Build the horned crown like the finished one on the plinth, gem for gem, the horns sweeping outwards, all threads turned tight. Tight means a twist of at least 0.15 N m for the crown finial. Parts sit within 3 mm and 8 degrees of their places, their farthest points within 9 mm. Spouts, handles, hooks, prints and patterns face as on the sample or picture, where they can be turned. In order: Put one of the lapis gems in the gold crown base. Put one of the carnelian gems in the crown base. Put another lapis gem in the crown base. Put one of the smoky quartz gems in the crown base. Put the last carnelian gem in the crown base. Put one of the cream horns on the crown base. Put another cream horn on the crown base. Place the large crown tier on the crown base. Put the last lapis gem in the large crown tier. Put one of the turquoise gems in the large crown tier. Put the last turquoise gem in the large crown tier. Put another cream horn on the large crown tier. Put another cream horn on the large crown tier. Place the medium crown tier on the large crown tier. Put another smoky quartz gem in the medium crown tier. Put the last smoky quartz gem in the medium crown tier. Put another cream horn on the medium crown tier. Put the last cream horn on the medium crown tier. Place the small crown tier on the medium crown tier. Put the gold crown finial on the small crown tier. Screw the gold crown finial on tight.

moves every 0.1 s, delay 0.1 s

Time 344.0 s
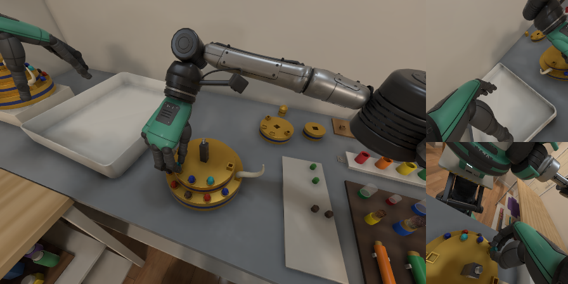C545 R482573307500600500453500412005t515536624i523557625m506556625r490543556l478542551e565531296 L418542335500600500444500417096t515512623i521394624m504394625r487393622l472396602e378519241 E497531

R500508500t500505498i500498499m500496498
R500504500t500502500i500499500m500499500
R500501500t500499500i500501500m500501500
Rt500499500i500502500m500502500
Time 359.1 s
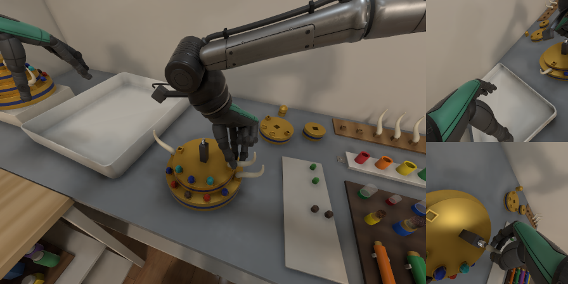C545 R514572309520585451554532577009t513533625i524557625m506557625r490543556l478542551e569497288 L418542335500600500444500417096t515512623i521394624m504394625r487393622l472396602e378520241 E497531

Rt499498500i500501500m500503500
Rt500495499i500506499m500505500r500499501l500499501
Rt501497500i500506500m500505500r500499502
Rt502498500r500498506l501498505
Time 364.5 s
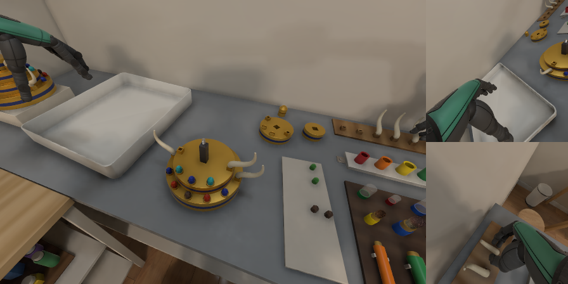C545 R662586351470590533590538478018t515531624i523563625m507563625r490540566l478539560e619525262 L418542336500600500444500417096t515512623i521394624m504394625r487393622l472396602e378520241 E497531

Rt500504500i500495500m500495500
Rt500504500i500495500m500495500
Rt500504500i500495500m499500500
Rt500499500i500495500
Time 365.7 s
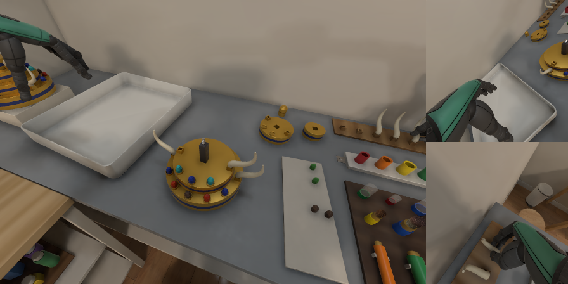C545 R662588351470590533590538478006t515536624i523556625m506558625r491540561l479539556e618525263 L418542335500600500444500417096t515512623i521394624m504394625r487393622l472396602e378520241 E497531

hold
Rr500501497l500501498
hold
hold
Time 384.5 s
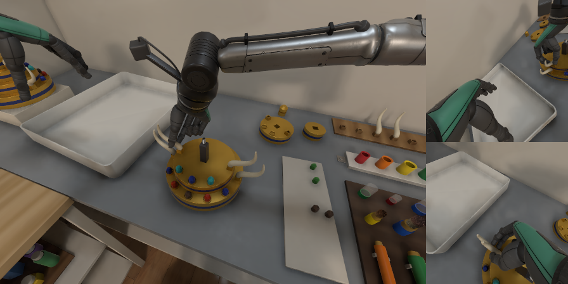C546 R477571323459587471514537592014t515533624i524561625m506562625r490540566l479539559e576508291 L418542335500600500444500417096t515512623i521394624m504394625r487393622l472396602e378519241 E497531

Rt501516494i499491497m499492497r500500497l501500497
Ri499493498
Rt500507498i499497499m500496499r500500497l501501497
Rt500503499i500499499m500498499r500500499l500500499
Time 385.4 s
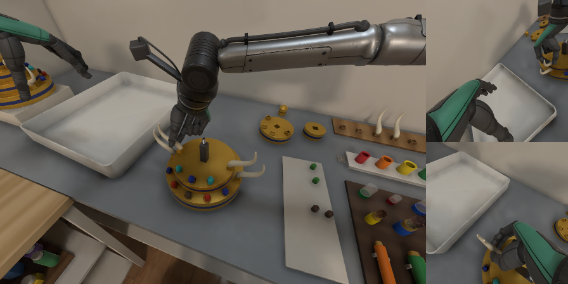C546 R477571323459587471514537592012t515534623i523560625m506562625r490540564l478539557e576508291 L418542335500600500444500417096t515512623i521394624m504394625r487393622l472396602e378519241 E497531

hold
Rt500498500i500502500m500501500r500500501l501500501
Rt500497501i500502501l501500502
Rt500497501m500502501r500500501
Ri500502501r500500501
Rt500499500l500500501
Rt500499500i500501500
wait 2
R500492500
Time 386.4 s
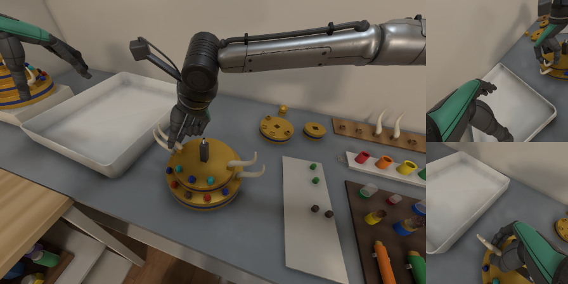C546 R477571323459587471514537592020t515530624i523564626m507564626r490540566l478539559e575508291 L418542335500600500444500417096t515512623i521394624m504394625r487393622l472396602e378519241 E497531

R501482499
R502469498
R504461495501500498500e501482493
R510462487504500494500e503475489
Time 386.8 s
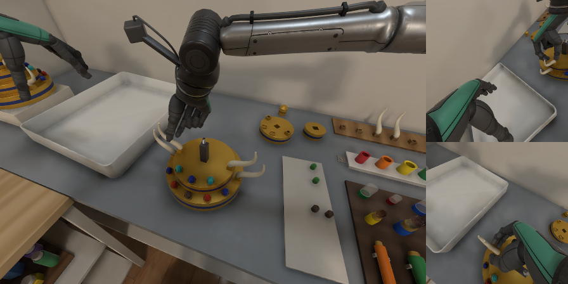C546 R478563323459587471515537592020t515530624i523564626m506564626r490540566l478539559e576506290 L418542335500600500444500417096t515512623i521394624m504394625r487393622l472396602e378519241 E497531

R517470478507500489500
R522485471509500486500
R524495469510500485500
R524502468510500485500
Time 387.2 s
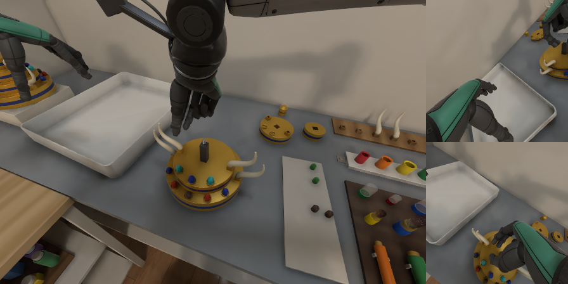C546 R487554313475595483520522595020t515530624i523564626m506564626r490540566l478539559e579495284 L418542335500600500444500417096t515512623i521394624m504394625r487393622l472396602e378519241 E497531

R523504470509500485500e499481489
R521507472508500487500e496481489
R519511475508500488500e494486493
R515523479506500490500e491495500
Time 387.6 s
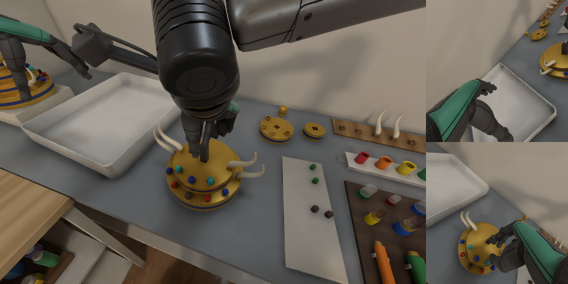C545 R497557302493600496523506597020t515530624i523564626m506564626r490540566l478539559e578488280 L418542336500600500444500417096t515512623i521394624m504394625r487393622l472396602e378520242 E497531

R510533485504500493500e488502506
R506532492502500496500
R502523497
R500512499
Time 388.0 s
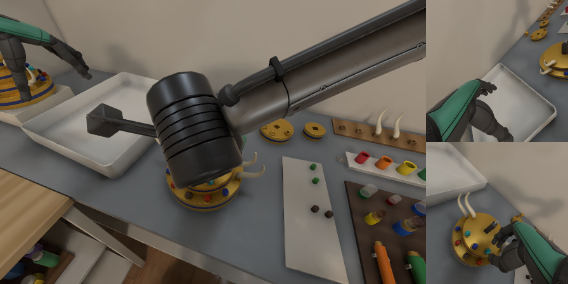C545 R500568298500600500523500597020t515530624i523564626m506564626r490540566l478539559e574489282 L418542335500600500444500417096t515512623i521394624m504394625r487393622l472396602e378519241 E497531

hold
hold
R500500500
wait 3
R501506501t500502499i500498499m500498499
R501511502t500506499i500495499m500496499r500500499l501500499
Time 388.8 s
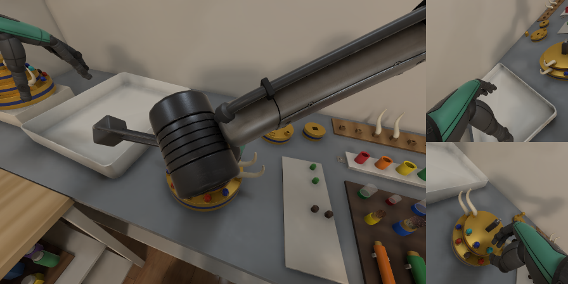C545 R500570298500600500523500597020t515530624i523564626m506564626r490540566l478539559e573490283 L418542335500600500444500417096t515512623i521394624m504394625r487393622l472396602e378520241 E497531

R501509502t500504500i500494500m500495500r500500501l501500500
R501501501i500496500m500496500r500500501
Rt500501501i500497500m500497500
Rt500499500i500499500m500499500
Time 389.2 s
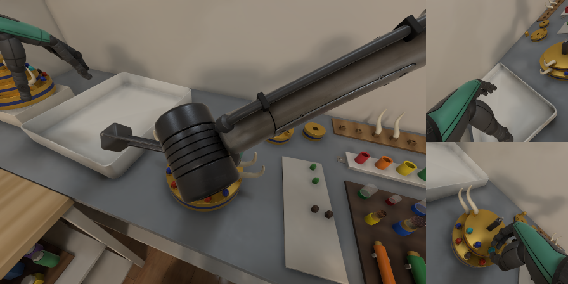C545 R500573299500600499523501597010t515534624i523559625m506560625r490540566l479539559e573491284 L418542335500600500444500417096t515512623i521394624m504394625r487393622l472396602e378520241 E497531

R500500500t500504499i500497499m500497499r500500498l500500499
Rt500504500i500498500m500497500r500500499l499500500
Rt500502500i500499500m500499500l499500500
R500500500t500505498i500498499m500498499r500500498l500500499
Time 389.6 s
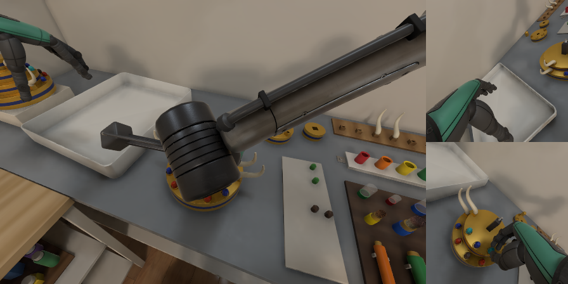C545 R500572299500600499523501597004t515537624i524556625m506556625r490540565l478539559e573491284 L418542335500600500444500417096t515512623i521394624m504394625r487393622l472396602e378520241 E497531

Rt500499500i500501500m500501500r500500501l501500500
Rt500502500i500499500m500498500r500501500
R500500499t500505499i499498500m500497499r500501498l501500499
Rt501509497i499495498m499495498r500500497l501500497
Rt500498501i500501501m500501501r500500501l500500501
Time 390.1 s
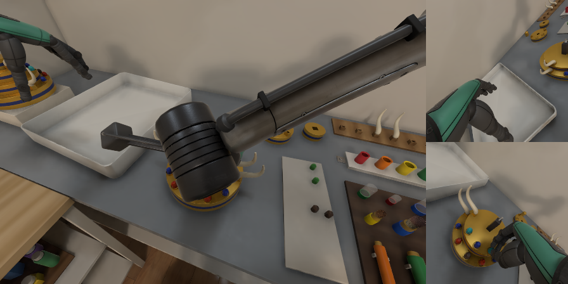C545 R500573299500600499523501597000t515541623i523554625m506554624r490541564l479539558e573491284 L418542335500600500444500417096t515512623i521394624m504394625r487393622l472396602e378520241 E497531

R500501500t500499500i500501500m500500501r500500502l500500501
R500503500t499496502i501502501m500502502r500500503l500500502
R500506500l500500501
R499508499m500502501
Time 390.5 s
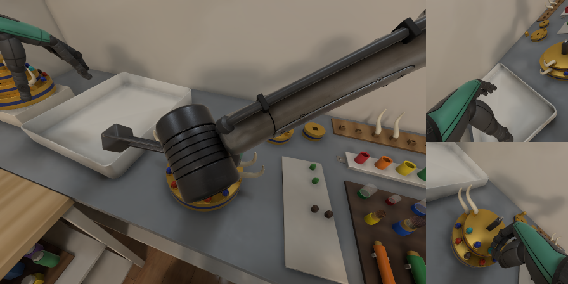C545 R500573299500600500523500597000t515540624i523555625m506554625r490540566l479539559e572492284 L418542336500600500444500417096t515512623i521394624m504394625r487393622l472396602e378520241 E497531

R499508499
R500506499
R500504499t501494500i500505500m501507500
R500499499t501491500i500508500m501510500
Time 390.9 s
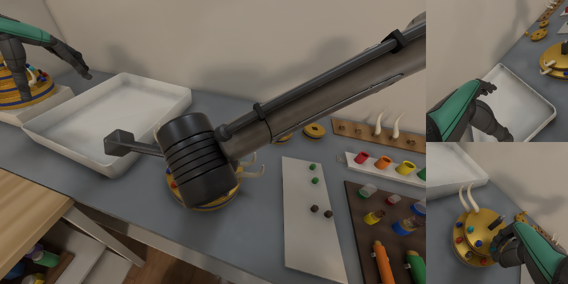C545 R500575299500600500523500597005t514536625i524557625m506556625r490540566l479539560e572493285 L418542336500600500444500417096t515512623i521394624m504394625r487393622l472396602e378520242 E497531

R500492499t501493500i499506500m501508500e502494496
R499483498t500495500i499506500m500506500e504490493
R499483497t500499500i500502500m499501500
hold
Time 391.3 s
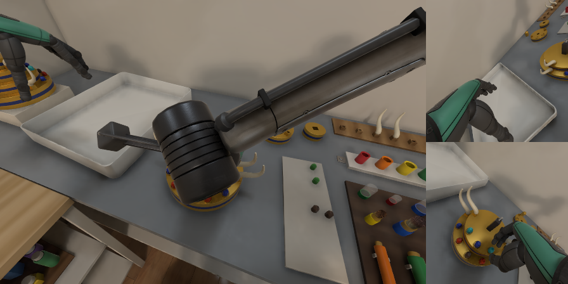C546 R500570298500600500523500597021t515529625i523565625m507566625r490540566l479539560e573490283 L418542335500600500444500417096t515512623i521394624m504394625r487393622l472396602e378519242 E497531

R500497499m500499500
Rm500499500
hold
hold
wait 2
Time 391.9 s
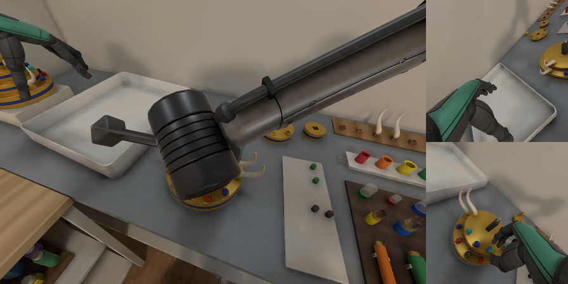C546 R500569298500600500523501597020t515529625i524565625m506564625r490540566l479539560e573489283 L418542335500600500444500417096t515512623i521394624m504394625r487393622l472396602e378519241 E497531

R500494500
R500487500
R500478500
R501473500
R500475500
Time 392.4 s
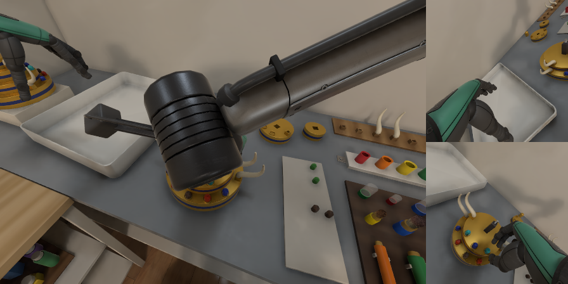C546 R500565298500600500523500597020t515529625i524565625m506564625r490540566l479539560e574488281 L418542335500600500444500417096t515512623i521394624m504394625r487393622l472396602e378519241 E497531

R500481500
R500490500
hold
hold
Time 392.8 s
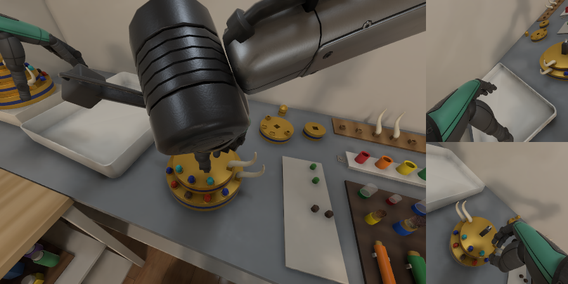C546 R500557298500600500523500597020t515529625i524565625m506564625r490540566l479539560e577486279 L418542335500600500444500417096t515512623i521394624m504394625r487393622l472396602e378519241 E497531

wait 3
Rt499493502i500510501m500504501r500500501
Rt498472501i500529499m500522501r499502514l500499504
Rt498452494i500548492m499540497r496524541l499506529
Rt500446483i498550484m498552487r494564545l494539545
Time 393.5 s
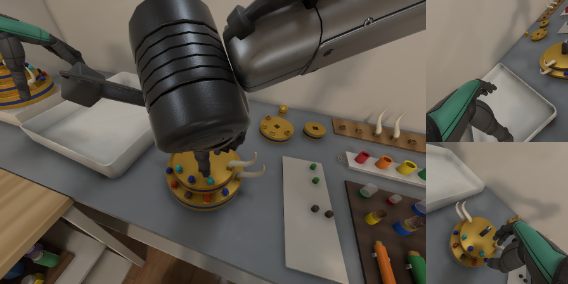C546 R500557298500600500523500597070t513504626i524592625m506585626r489543584l479537568e577486279 L418542335500600500444500417096t515512623i521394624m504394625r487393622l472396602e378519241 E497531

Rt500461481i497533485m498542484r496587521l490580524
Rt501479485i497517489r499567498l491576498
Rt501493493i499508494m499512492r503532489l494548478
Rt501498497r503509494l501513489
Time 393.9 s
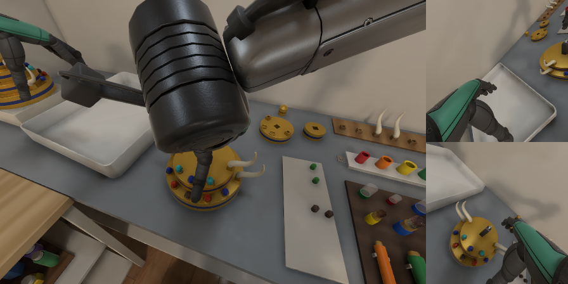C546 R500557298500600500523500597096t514464607i521627609m504627610r486628607l468619590e577486279 L418542335500600500444500417096t515512623i521394624m504394625r487393622l472396602e378519241 E497531

R501500501t501503503i500499502m500497503r502498502l503498502
R506501506500501500500t500509508i500492508m500490509r500491508l504492508e505499498
R512502513500503500500t500511509i500488509m500488509r500489509l502496504
R522504524500505500500t500510508i500493505m500495504r500496504l501496504
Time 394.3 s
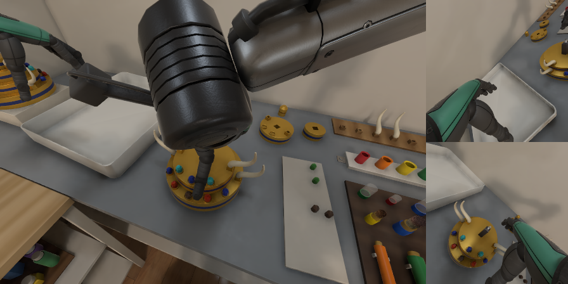C545 R502558301500600499525501597096t515471613i521622614m504621617r487622612l471616593e579487279 L418542336500600500444500417096t515512623i521394624m504394625r487393622l472396602e378520241 E497531

R530507534500506500500t500504504r500495503
R535508541500508500500t500498498i500498501m500500499r500497502
R537508543500508500500t500494496m500498502r500498502e524512495
R538508543501509500500t500500499i500497502m500497502r500499501
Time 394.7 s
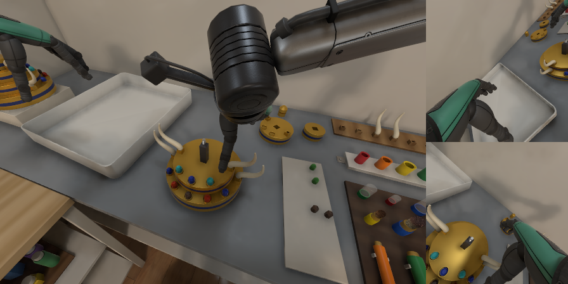C545 R515561316499600499534501594096t515473615i521618617m504619617r488618615l472614595e588492278 L418542336500600500444500417096t515512623i521394624m504394625r487393622l472396602e378520241 E497531

R538507543501509500500t500503502
R538508543501509500500
R538508543501508500500t500502501
R536508540500508500500t500504501i500497501m500498500e509509499
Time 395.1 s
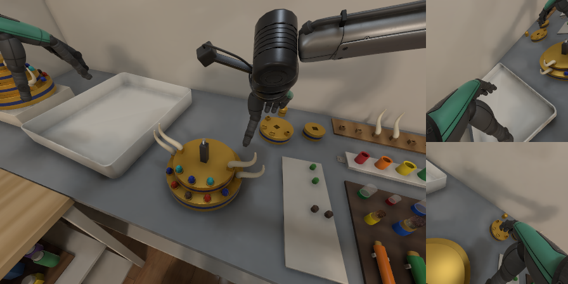C545 R530564334499600499545501589096t515476617i521616618m504617619r488617615l472614595e596498277 L418542336500600500444500417096t515512623i521394624m504394625r487393622l472396602e378520241 E497531

R532507536500507500500t500501501i500501500m500501500e505506500
R527506532501506500500i500501500m500501500
R525508529501506499500t500499500m500501500
R528514531501506499500
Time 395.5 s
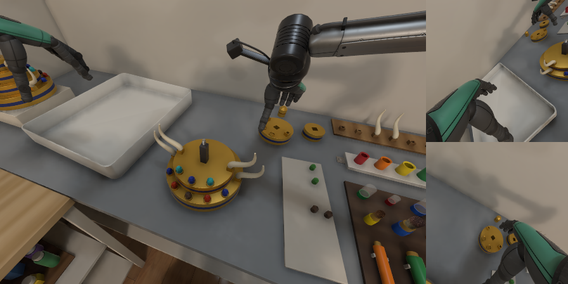C545 R542567348499600499553501585096t515477618i521616618m504617619r488617615l472614595e597501278 L418543336500600500444500417096t515512623i521394624m504394625r487393622l472396602e378520242 E497531

R530521533501507500500
R526531529501506500500e495514510
R518537521500504500500
R509535511
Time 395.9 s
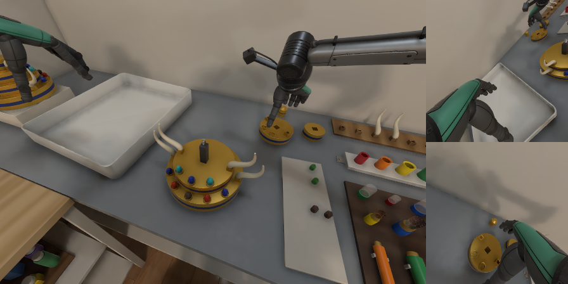C545 R551577359499600499559501580096t515478617i521616618m504617619r488617615l472614595e596505280 L418542336500600500444500417096t515512623i521394624m504394625r487393622l472396602e378520241 E497531

R503526504501501500500
R500514500
R499504499
hold
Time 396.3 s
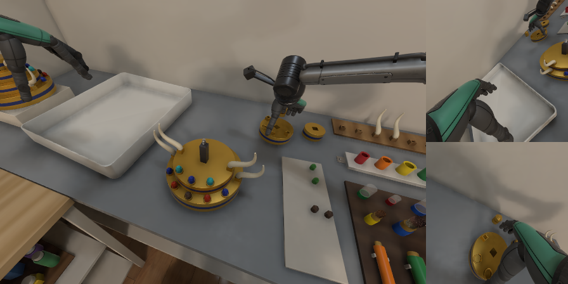C545 R552586361499600500560501580096t515478617i521616618m504617619r488617615l472614595e595510283 L418542336500600500444500417096t515512623i521394624m504394625r487393622l472396602e378520241 E497531

hold
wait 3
R500504499
R500508499
R500511499
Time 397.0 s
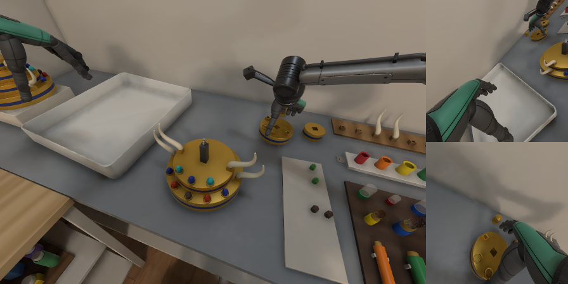C545 R552586361499600500560501580096t515478617i521616618m504617619r488617615l472614595e595510283 L418542336500600500444500417096t515512623i521394624m504394625r487393622l472396602e378520241 E497531

R500510499
R500509499
R500508499
hold
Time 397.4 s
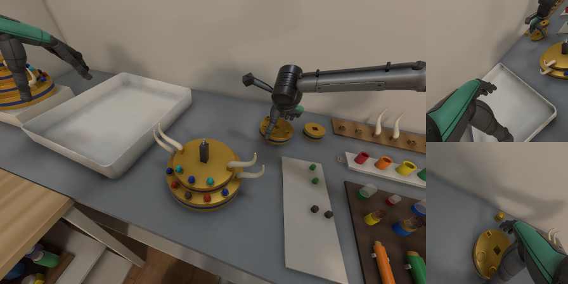C545 R552591360499600500560501580096t515478617i521616618m504617619r488617615l472614595e595513284 L418542336500600500444500417096t515512623i521394624m504394625r487393622l472396602e378520241 E497531

R500502500
hold
Rt500505503i500494504m500495503r500495503l500495504
R500499500
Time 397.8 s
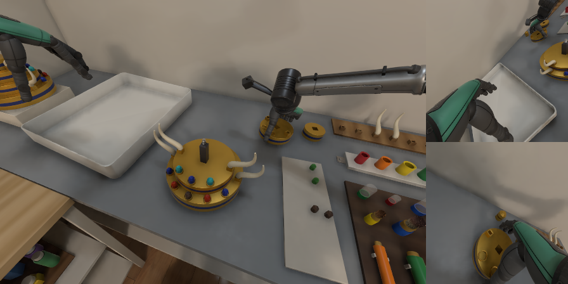C545 R552592360499600500560501580096t515478617i521616618m504617619r488617615l472614596e595513284 L418542336500600500444500417096t515512623i521394624m504394625r487393622l472396602e378520241 E497531

Ri500493504m500495503r500495503
Ri500492504m500495503r500496503l500494504
Rt500505503i500493503m500495503r500496503l500493505
Ri500498501m500495503r500495503
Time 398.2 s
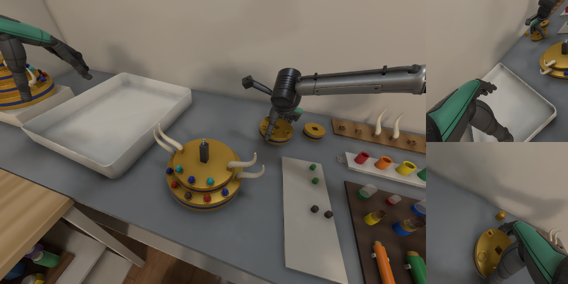C545 R552592360499600500560501580096t515482621i521607624m504609624r488610620l472605602e595513284 L418542336500600500444500417096t515512623i521394624m504394625r487393622l472396602e378520241 E497531

Rt500501501m500495502r500494501
Rt501501500m500495501r500493500l500496502
Ri500499500m500495500r500495500l500496502
Rt500512504i500495502m500499500r500497500l500501500
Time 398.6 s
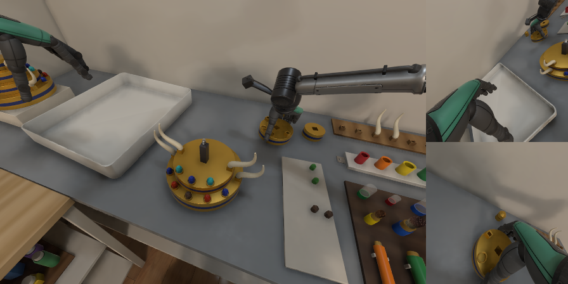C545 R552592360499600500560501580096t515481620i521608623m504605626r488603621l472598606e595513284 L418542336500600500444500417096t515512623i521394624m504394625r487393622l472396602e378520242 E497531

Rt500526507i500490503m500497500
Rt500537507i499484504m500493501
Rt501538506i499481504m500490501r500494501
Ri499481505m500489501
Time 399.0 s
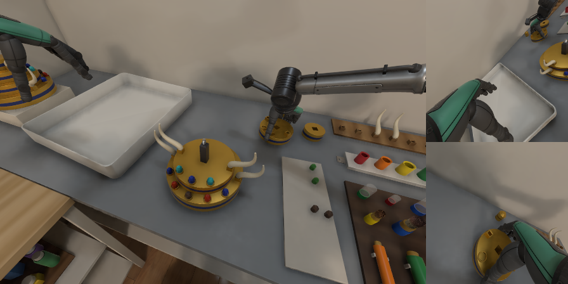C545 R552591360498600499560501580096t515486622i521607624m504606625r488603621l472600605e595513284 L418542336500600500444500417096t515512623i521394624m504394625r487393622l472396602e378520242 E497531

Rt500534505r500492501
Rm501488502r501493501
Ri499480505m501489501
R500500500r501495501
R500493499
R499483499500499499500
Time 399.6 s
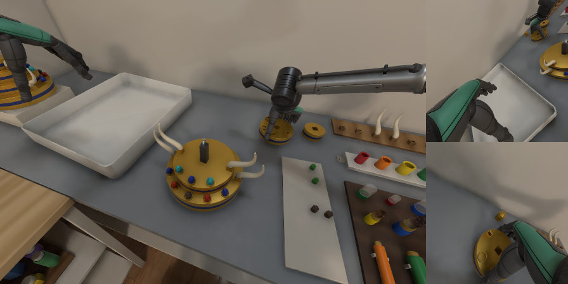C545 R552591360499600500560501580096t515485622i521606624m504605626r487601622l472600604e595513284 L418542336500600500444500417096t515512623i521394624m504394625r487393622l472396602e378520242 E497531

R495467496500498500500
R488457491500496500500
R477457482500493500500
R467464475500490499500e499481493
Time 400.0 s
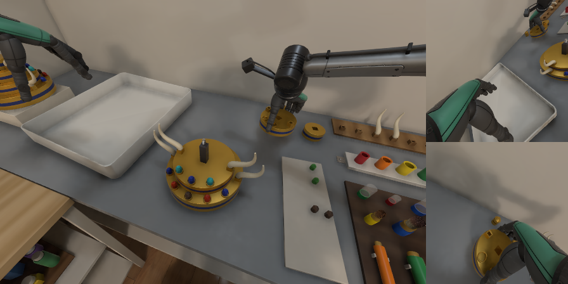C545 R549578358499600500557501582096t515485622i521606624m504605626r487601622l472600604e597509281 L418542336500600500444500417096t515512623i521394624m504394625r487393622l472396602e378520241 E497531

R461471470500488500500e496482495
R458475468499487500500t499535505i499482504r501494501e495484496
R457477467499486500500e493486498
R457478467499486500500e492487499
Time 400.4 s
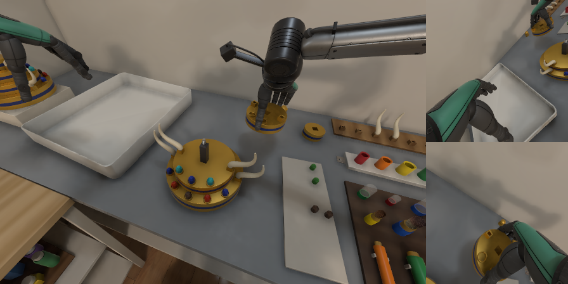C545 R531565344500600499540501592096t515486622i521606624m504605626r487601622l472600604e595500279 L418542335500600500444500417096t515512623i521394624m504394625r487393622l472396602e378520242 E497531

R457476468500486500500e489486500
R458478468500487500500e487487501
R462479471500488500500e486487501
R466482474499489500500e487489501
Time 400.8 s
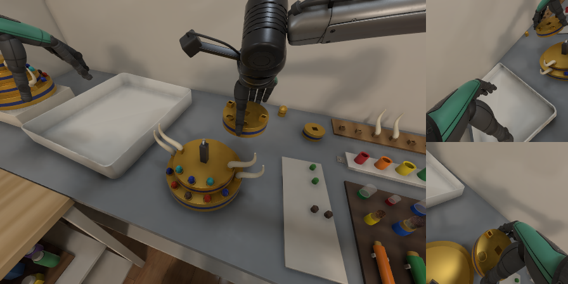C545 R515557331500600500523500597096t515486622i521606624m504605625r487601622l472600604e590495279 L418542336500600500444500417096t515512623i521394624m504394625r487393622l472396602e378520242 E497531

R469484476499490501500e488489500
R470486477499490501500
R467488475500489501500t498534505r502494501
R465492474500489500500
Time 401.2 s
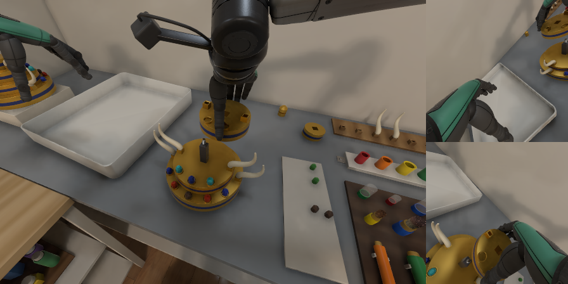C545 R502551321500600500508501600096t515486622i521606624m504605625r488601622l472600604e584491280 L418542336500600500444500417096t515512623i521394624m504394625r487393622l472396602e378520241 E497531

R473502480500492500500
R486511489500496500500
R496511496
hold
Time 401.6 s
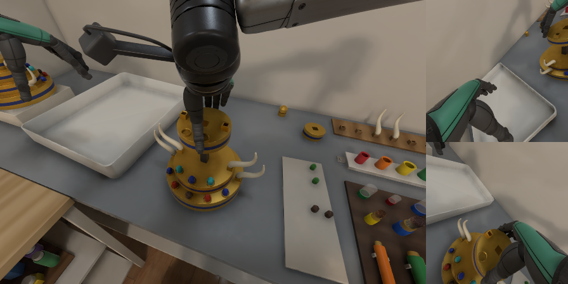C545 R495553315500600500500500600096t514486622i522606624m504605625r488601622l472600604e579491282 L418542336500600500444500417096t515512623i521394624m504394625r487393622l472396602e378520241 E497531

hold
R500499500
hold
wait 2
R500506501499500500500t500533505i498483504m500489501e499499500
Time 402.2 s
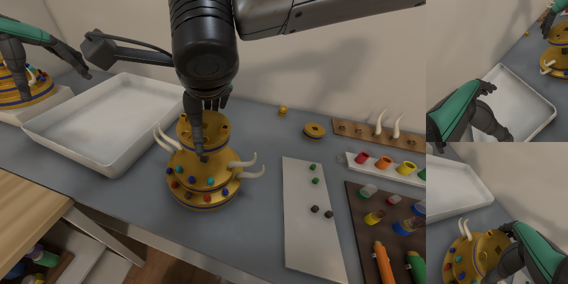C545 R495554315500600500501500600096t514486622i522606624m504605625r488601622l472600604e579491282 L418542336500600500444500417096t515512623i521394624m504394625r487393622l472396602e378520241 E497531

R499511501499501500500
R499513501499501500500
R500512500
R501510500
